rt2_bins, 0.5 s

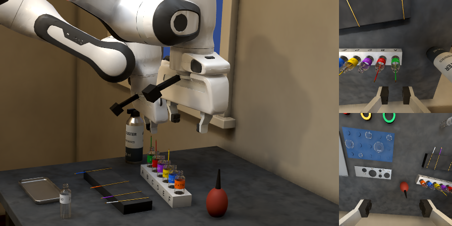R 607 -275 1106, 0 0 -100, 0 100 0, 80. L 751 81 994, 12 -3 -99, 24 97 0, 22. Camera -81 -1177 1382, 56 79 -22, 82 -57 4

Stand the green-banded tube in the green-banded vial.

0 128 128 128 128 128 128 0 124 129 172 128 128 128 184
